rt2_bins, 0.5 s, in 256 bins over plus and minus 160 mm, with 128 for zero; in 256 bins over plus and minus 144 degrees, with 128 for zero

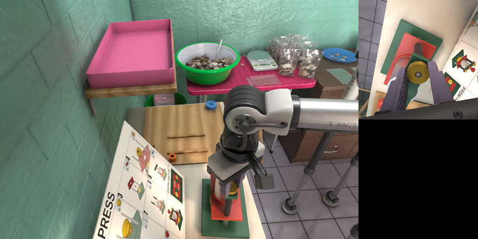R 754 163 203, 0 -1 -100, 94 35 0, 28. Base. Camera 919 444 678, -15 -74 -65, -97 23 -5

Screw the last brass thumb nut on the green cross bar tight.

0 128 128 128 128 128 75 208 128 128 128
